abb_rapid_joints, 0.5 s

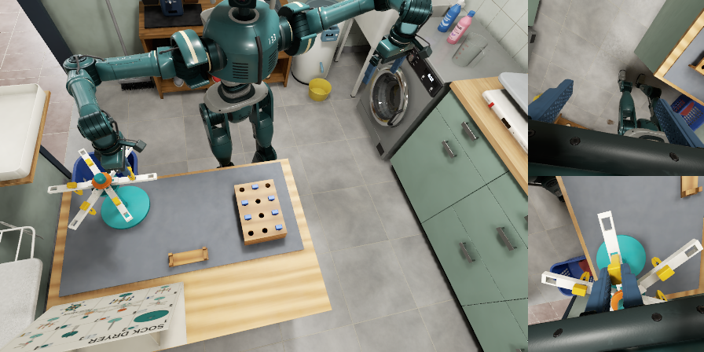R joints 85 106 -72 108 -84 102 -69, 279 -536 288, 1 1 -100, 95 -31 0, 15. L joints 139 53 -110 93 120 -109 39, 414 302 463, 0 0 -100, 0 -100 0, 110. Torso joints 481. Base. Camera 847 -429 1070, -39 29 -87, 49 87 7
T_ROB_R: MoveAbsJ [85.3,105.8,-71.7,107.8,-84.0,102.4,-69.2], vmax, fine, tool0;
T_ROB_R: g_MoveTo 14.7;
T_ROB_L: MoveAbsJ [139.0,53.2,-109.7,92.6,119.6,-109.1,39.4], vmax, fine, tool0;
T_ROB_L: g_MoveTo 110.0;
Set_torso [481.1];
Set_base [0.0,0.0,0.0];

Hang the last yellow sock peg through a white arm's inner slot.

T_ROB_R: MoveAbsJ [82.1,107.3,-77.0,109.4,-85.5,94.0,-69.6], vmax, fine, tool0;
T_ROB_R: g_MoveTo 0.0;
